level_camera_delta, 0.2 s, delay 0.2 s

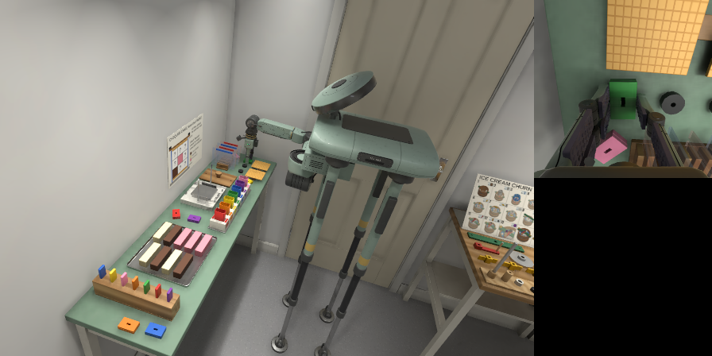R 15 924 1672, 0 100 0, -20 0 -98, 33. Base. Camera 947, 8 53 85, 99 -14 0

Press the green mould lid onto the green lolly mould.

R500492500500500500467 B500500500
